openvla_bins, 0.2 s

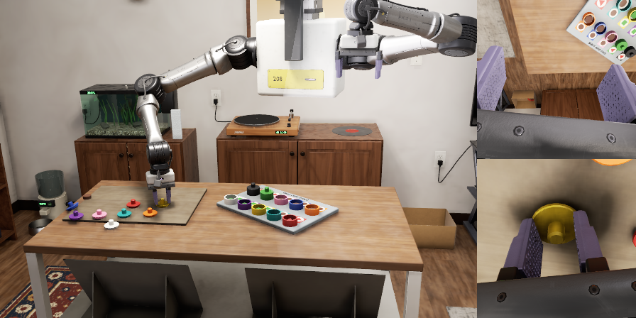R -273 144 1811, 4 95 30, -97 11 -23, 34. L 332 -238 1399, 3 95 30, -93 -8 36, 94. Base. Camera 705, -3 -95 -30

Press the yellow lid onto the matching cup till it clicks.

128 129 129 128 128 128 92 128 128 128 128 128 128 255 128 128 128
